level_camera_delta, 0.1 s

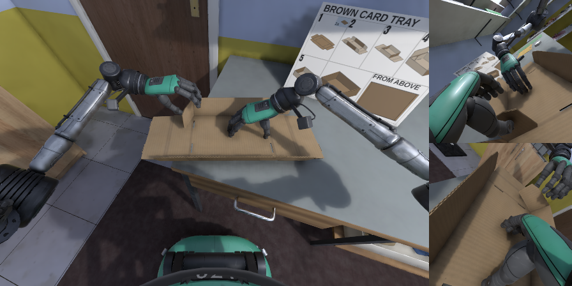R 114 423 324, -3 100 1, -100 -3 8, 96, tips 15 -13 122, 21 106 124, 4 106 125, -13 107 121, -28 104 102. L -82 353 378, 59 81 -1, -81 59 3, 55, tips 15 -12 125, 21 -82 125, 4 -82 125, -13 -83 122, -28 -84 109. Base. Head 0 44. Camera 1218, 0 82 57, 100 0 0

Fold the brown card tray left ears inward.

R500507499499500501493t500504501i500500500m500497501r500499500l500500501 L480501494500500500499t500500500i500500500m500500500r500501500l500500500 B500500500
